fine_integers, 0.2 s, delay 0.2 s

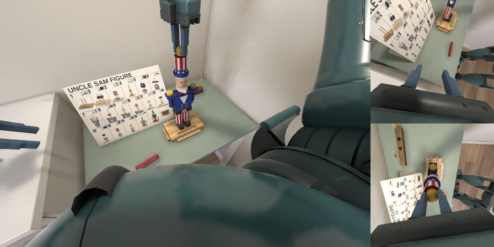R 484 -231 410, 0 0 -100, -97 -26 0, 26. L 461 250 283, 10 -56 -82, -99 -16 -1, 51. Base. Head -29 52. Camera 96 -36 575, 54 -30 -78, -48 -88 0
48440,-23074,41022,24869,-19158,-15,2642,46122,24991,28261,20469,-17371,6404,5092,0,0,0,-5001,9013

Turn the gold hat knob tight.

48421,-23047,41032,19551,-24468,45,0,46124,24990,28312,20470,-17370,6412,5092,-7,-22,2,-5000,9011
